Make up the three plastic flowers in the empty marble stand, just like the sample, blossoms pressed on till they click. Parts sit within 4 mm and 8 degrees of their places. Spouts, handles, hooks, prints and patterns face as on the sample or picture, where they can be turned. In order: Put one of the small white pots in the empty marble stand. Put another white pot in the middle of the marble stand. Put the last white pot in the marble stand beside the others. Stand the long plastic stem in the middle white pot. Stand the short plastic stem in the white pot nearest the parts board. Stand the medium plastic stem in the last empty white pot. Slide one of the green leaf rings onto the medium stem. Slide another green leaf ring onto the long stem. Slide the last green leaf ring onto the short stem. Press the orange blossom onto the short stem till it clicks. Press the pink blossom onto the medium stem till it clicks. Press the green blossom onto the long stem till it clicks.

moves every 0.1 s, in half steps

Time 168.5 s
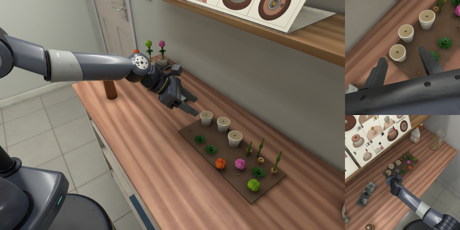C541 R513617394575566498498500400061e404543353

R496496500
R508508498
R517512497
R512510498
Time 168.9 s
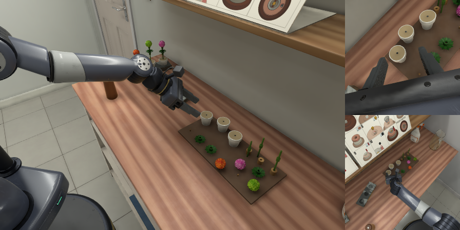C541 R515620394575566498498500400061e405544353

hold
hold
R488490500
R481482499
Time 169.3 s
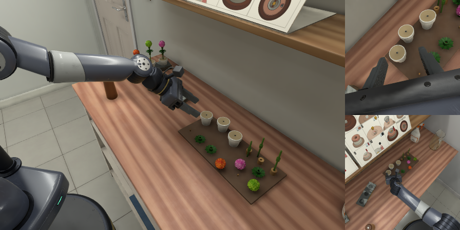C541 R514619394575566498498500400061e405544353

R486486499
hold
R508506498
R515512498
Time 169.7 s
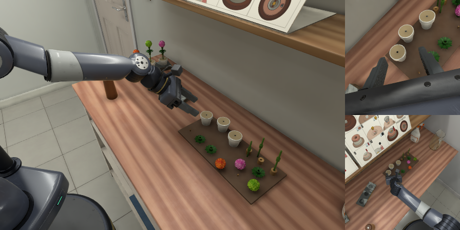C541 R514619394575566498498500400061e404543353

R512510498
hold
R499498498
hold
R497498499
